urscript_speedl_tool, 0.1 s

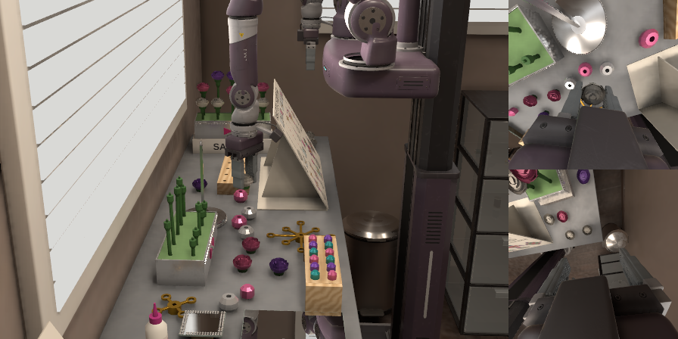R 191 468 2272, 0 100 0, 6 0 100, 94. L -24 618 1561, 0 100 0, 61 0 80, 40. Base. Camera 741, 0 35 94, 100 0 0

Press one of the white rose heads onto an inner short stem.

speedl(in_tool([0.000, 0.000, 0.000, 0.00, 0.00, 0.00]), a=5) # right
rq_move(0) # right
speedl(in_tool([-0.015, -0.218, -0.075, 0.02, 0.02, 0.07]), a=5) # left
rq_move(172) # left
set_base([0.000, 0.000, 0.00])
